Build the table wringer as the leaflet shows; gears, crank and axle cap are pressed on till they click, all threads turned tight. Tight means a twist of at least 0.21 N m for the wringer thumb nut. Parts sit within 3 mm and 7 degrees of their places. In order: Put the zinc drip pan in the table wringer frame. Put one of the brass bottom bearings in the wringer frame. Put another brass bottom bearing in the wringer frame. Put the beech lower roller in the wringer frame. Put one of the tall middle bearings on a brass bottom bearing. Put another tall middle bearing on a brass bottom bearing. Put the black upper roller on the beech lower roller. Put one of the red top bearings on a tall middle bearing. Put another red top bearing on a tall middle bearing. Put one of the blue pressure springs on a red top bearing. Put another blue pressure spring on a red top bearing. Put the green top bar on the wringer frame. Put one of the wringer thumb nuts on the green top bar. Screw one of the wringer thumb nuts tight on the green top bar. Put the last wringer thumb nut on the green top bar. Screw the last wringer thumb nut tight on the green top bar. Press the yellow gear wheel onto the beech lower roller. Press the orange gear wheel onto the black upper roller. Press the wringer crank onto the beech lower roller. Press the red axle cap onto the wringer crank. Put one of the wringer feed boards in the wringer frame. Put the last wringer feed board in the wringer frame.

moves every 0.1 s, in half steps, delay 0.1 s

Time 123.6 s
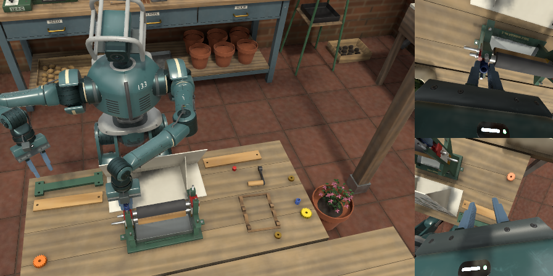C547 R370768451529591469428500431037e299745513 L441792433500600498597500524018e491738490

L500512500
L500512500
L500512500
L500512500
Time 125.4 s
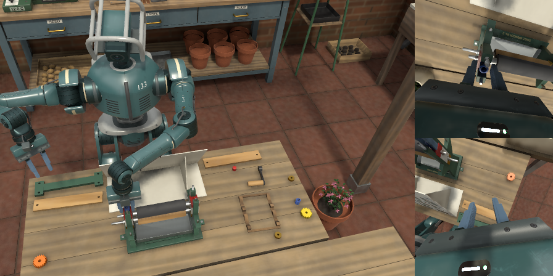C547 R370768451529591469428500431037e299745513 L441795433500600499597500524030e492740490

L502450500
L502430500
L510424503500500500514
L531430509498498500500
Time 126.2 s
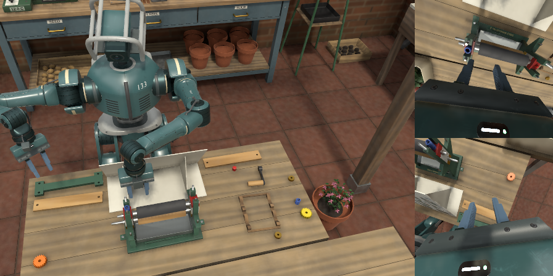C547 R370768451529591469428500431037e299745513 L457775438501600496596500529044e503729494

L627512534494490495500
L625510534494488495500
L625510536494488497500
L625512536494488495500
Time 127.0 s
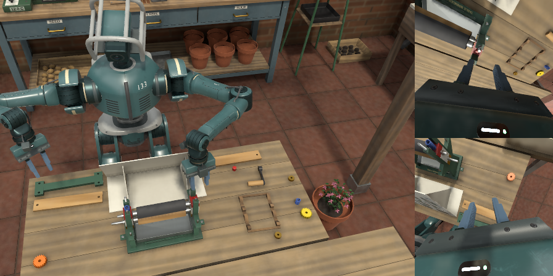C547 R370768451529591469428500431037e299745513 L510780452508599487590498544044e543733521

L623530534494488497500
L620538531494490497500
L618546531494490495500
L616554531494490495500
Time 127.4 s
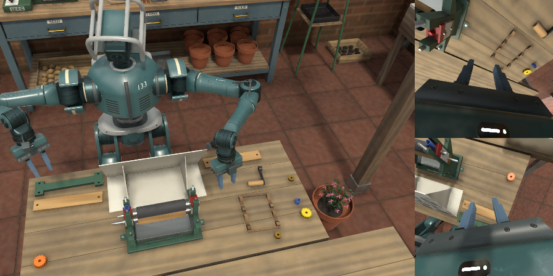C547 R370768451529591469428500431037e299745513 L536787459511598484586499550044e554738537

L614558531494490495500
L612560531494490495500
L610562531494490495500
L612562531494490495500e508516543
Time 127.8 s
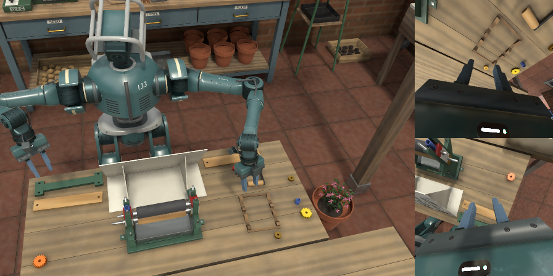C547 R370768451529591469428500431037e299745513 L560799466515597481582498557044e559744550

L612562531494490497500e507514537
L612560531492490497500e504514526
L612562531494490495500
L612560531494490495500
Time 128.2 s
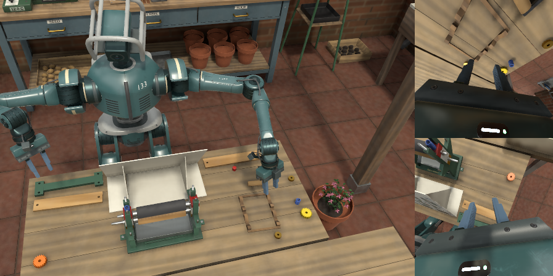C547 R370768451529591469428500431037e299745513 L583813472519596478578499563044e560748557

L608560528494490495500
L602556528494490495500
L588548522494492497500
L565536516494494497500
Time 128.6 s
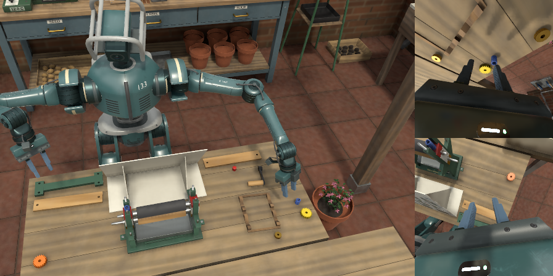C547 R370768451529591469428500431037e299745513 L606825478523594476573500568044e560752556

L541524510
L520510504
hold
hold
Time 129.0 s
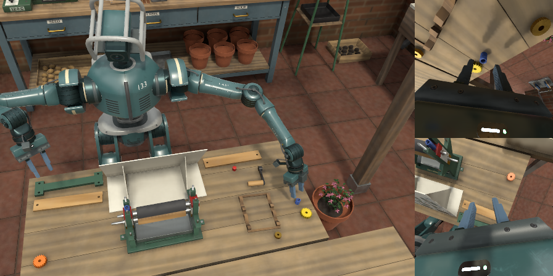C547 R370768451529591469428500431037e299745513 L614829480524594474572501569044e559755553

hold
hold
L505516494500498500500
L509532487
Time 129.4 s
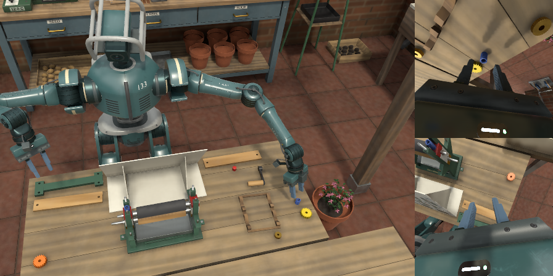C547 R370768451529591469428500431037e299745513 L614829480524594474572500569044e559755553

L509540485
L509534489
L509528491
L507524493
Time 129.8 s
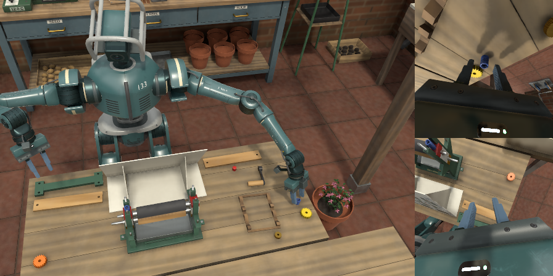C547 R370768451529591469428500431037e299745513 L616837478524594475572501570044e557759547

L504516496
hold
L500500500
L500500500500500498460
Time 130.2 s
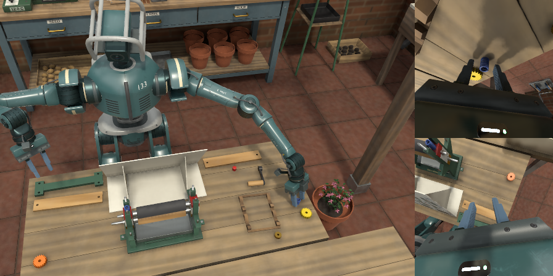C547 R370768451529591469428500431037e299745513 L616840477524594475572501570044e556762543

L500500500500500498460
L500500500500500500461
hold
hold
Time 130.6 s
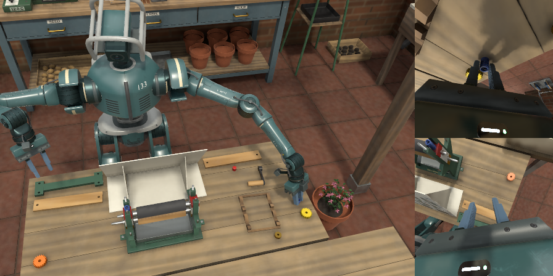C547 R370768451529591469428500431037e299745513 L616840477525594475571500570019e556762543

hold
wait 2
L498478500
L490456497
L459442490500504500500
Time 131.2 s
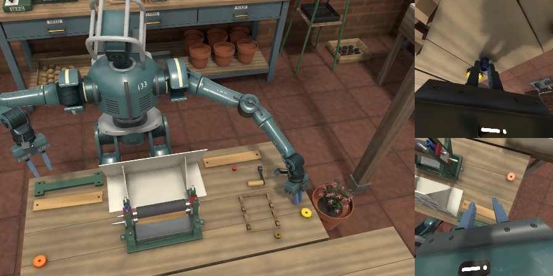C547 R370768451529591469428500431037e299745513 L616838477524594475572500570018e556761544

L421442480500510500500
L398442474500514500500
L388444471500516502500e509468535
L382446469500516502500e506470521
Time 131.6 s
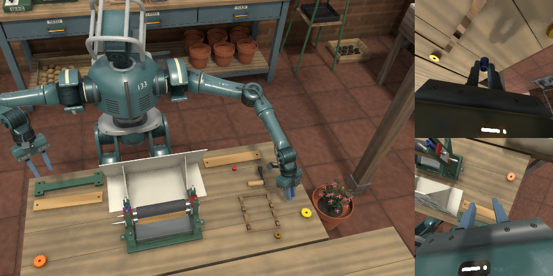C547 R370768451529591469428500431037e299745513 L602826473524593473576500565018e559753554

L382446469500516502500
L384446469502516500500
L384446469502516500500
L382444469500516502500
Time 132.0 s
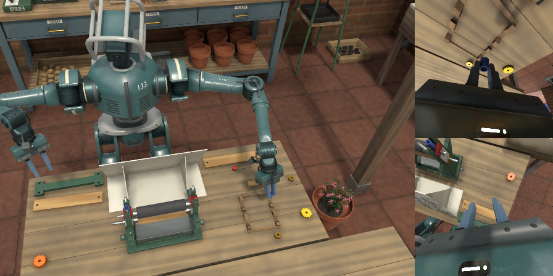C547 R370768451529591469428500431037e299745513 L578815467520593471583500556018e560748557

L382446471500516502500
L384446469500516500500
L384446469502516500500e488476453
L384444469500516502500e485470448
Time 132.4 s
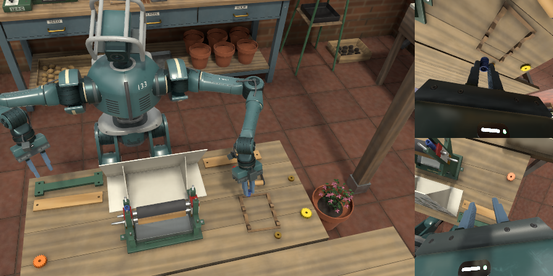C547 R370768451529591469428500431037e299745513 L554803461517593469589500547018e559745551

L384446471500516502500
L384446471500514500500
L384446471500514500500
L384446471500516500500
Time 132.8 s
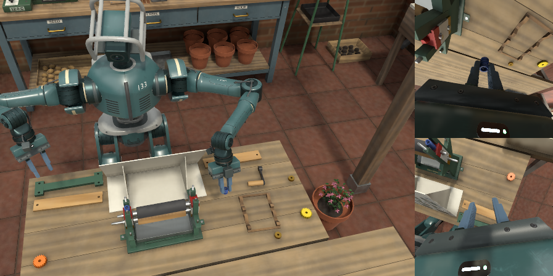C547 R370768451529591469428500431037e299745512 L529791454513593467593500537018e555740540

L390450471500516502500
L410476475500512502500
L435508484500508500500e474492459
L465532491500506500500e486504477
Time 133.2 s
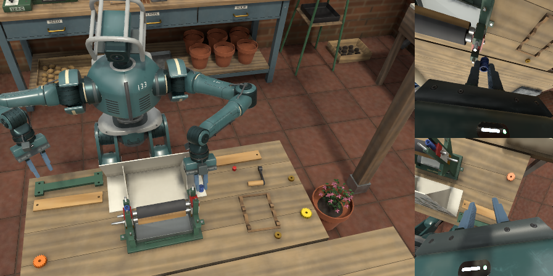C547 R370768451529591469428500431037e299745512 L508782449509593466596500527018e548735526

L488538497e497510492
L500528500
L502510500
hold
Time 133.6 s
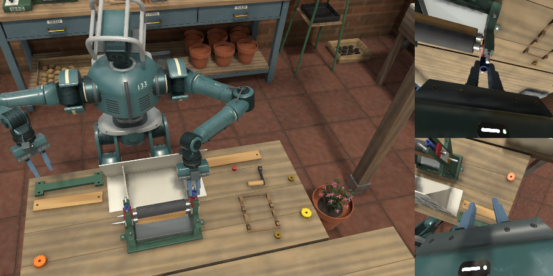C547 R370768451529591469428500431037e299745513 L502788447508594466597500524018e546736523

hold
L502502500
L502508500
L502512500502498500500
L502512500
